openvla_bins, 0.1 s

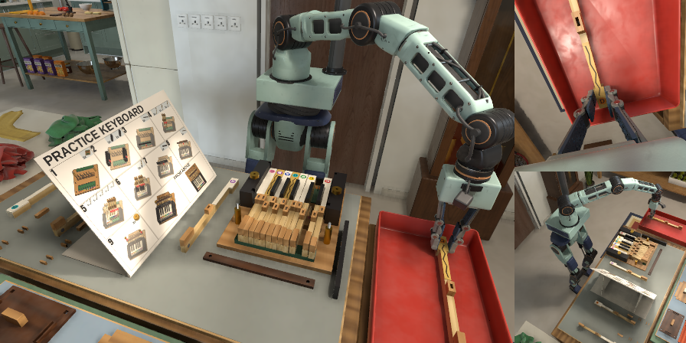R 426 159 743, 1 85 53, -94 -17 30, 21. Base. Camera 579, 0 -84 -54

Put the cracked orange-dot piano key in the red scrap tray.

128 129 129 128 128 128 18 128 128 128
